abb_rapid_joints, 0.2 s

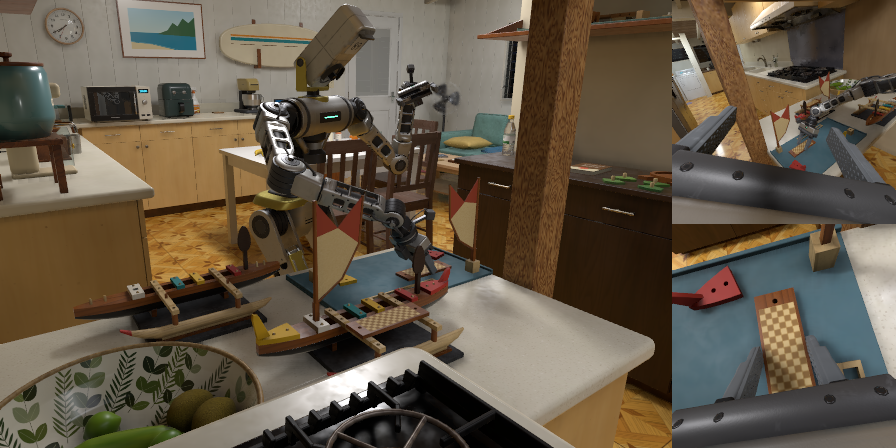R joints 62 42 -85 75 100 -44 132, 533 -152 772, 21 54 -82, 93 -36 -1, 53. L joints 19 39 45 138 -68 84 -27, 311 238 1211, 57 -82 -7, -77 -50 -38, 110. Torso joints 396. Base. Camera 1042 -1322 1276, -54 79 -29, 82 57 0
T_ROB_R: MoveAbsJ [62.0,41.7,-85.4,75.1,100.4,-44.0,131.5], vmax, fine, tool0;
T_ROB_R: g_MoveTo 52.7;
T_ROB_L: MoveAbsJ [19.1,38.7,45.4,138.0,-68.4,84.4,-27.0], vmax, fine, tool0;
T_ROB_L: g_MoveTo 110.0;
Set_torso [396.2];
Set_base [0.0,0.0,0.0];

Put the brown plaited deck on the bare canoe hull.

T_ROB_R: MoveAbsJ [63.6,43.1,-85.0,77.5,100.2,-45.8,133.0], vmax, fine, tool0;
T_ROB_R: g_MoveTo 42.9;
